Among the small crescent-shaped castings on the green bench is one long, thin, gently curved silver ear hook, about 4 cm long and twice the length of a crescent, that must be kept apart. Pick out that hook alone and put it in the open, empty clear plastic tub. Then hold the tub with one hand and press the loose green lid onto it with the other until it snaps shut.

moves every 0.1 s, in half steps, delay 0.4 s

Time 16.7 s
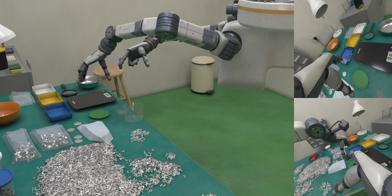C523 R481613607495552414400500505096t515488623i523606624m506606625r490540566l479539560e548602701 L438623599500600500599500488096t515512623i521394624m504394626r487393622l472396602e516562555

R500544500e500542500 L500544500e500540500
R500544500e500542500 L500544500e500540500
R500540500e500540500 L500538500e502540499
R500538500e500538500 L500538500e502540499
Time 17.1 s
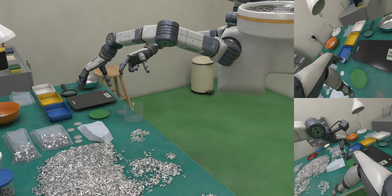C523 R481622607495552414400500505096t515488623i523606624m506606625r490540566l479539560e548610701 L438633598500600500599500488096t515512623i521394624m504394626r487393622l472396602e516571555

R500540500e500540500 L500540500e502542499
R500542500e500542500 L500542500e500542500
R500542500e500542500 L500542500e500540500
R500540500e500540500 L500540500e500540500
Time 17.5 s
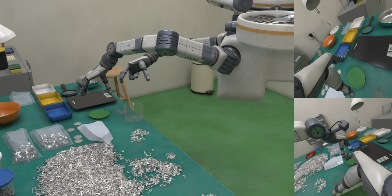C523 R481631607495552414400500505096t515488623i523606624m506606625r490540566l479539560e548619701 L438642598500600500599500488096t515512623i521394624m504394626r487393622l472396602e516580555

R500538500e500538500 L500538500e502540499
R500540500e500542500 L500540500e502542499
R500542500e500542500 L500540500e502542499
R500536500e500538500 L500536500e502540499
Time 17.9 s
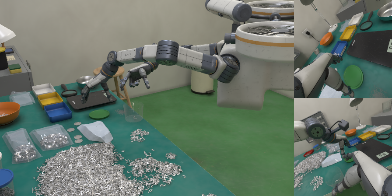C523 R481640607495552414400500505096t515488623i523606624m506606625r490540566l479539560e548628701 L438651598500600500599500488096t515512623i521394624m504394626r487393622l472396602e516589555

R500520500e498526501 L500522500e502528499
R500508500
hold
hold
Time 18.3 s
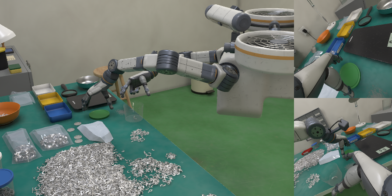C523 R481649607495552414400500505096t515488623i523606624m506606625r490540566l479539560e548637701 L438659598500600500599500488096t515512623i521394624m504394626r487393622l472396602e516598555

hold
hold
L500502500
L502506499500502500500
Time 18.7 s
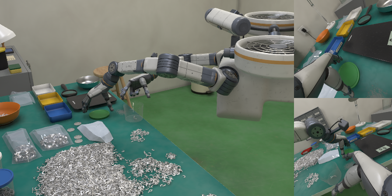C523 R481649607495552414400500505096t515488623i523606624m506606625r490540566l479539560e548638701 L438660598500600500599500488096t515512623i521394624m504394626r487393622l472396602e516599555

L504508498
L503510496
L502510499
L502512499
L502512499
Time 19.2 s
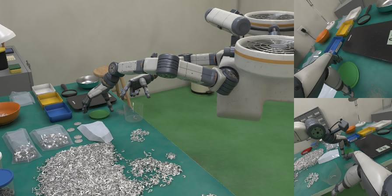C523 R481650607495552414400500505096t515488623i523606624m506606625r490540566l479539560e548638701 L439661598500600500599500487096t515512623i521394624m504394626r487393622l472396602e516599554

L500512500
L500508500
L500506500
L500506500
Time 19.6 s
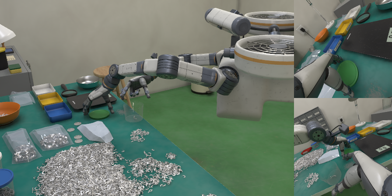C523 R481650607495552414400500505096t515488623i523606624m506606625r490540566l479539560e548638701 L439664598500600500599500487096t515512623i521394624m504394626r487393622l472396602e516600554

L500510500
L500500500
Lm500499500
hold
